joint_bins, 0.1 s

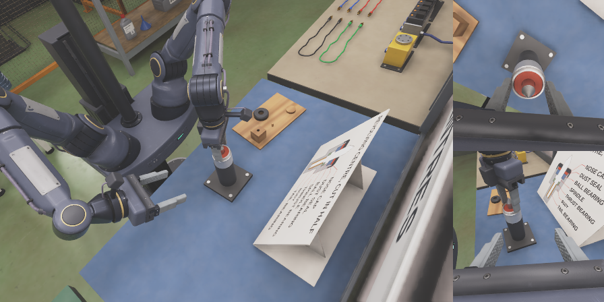R joints 11 15 -8 100 49 72 -116, 467 -184 244, 24 86 -45, 96 -27 0, 80. L joints -8 42 38 83 -40 80 81, 462 3 179, 0 -1 -100, 43 -90 1, 51. Torso joints 505. Base. Camera 850 -328 832, -45 41 -79, 79 60 -14

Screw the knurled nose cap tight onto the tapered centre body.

128 128 128 128 128 128 128 185 127 125 129 123 131 135 125 128 128 128 128 128
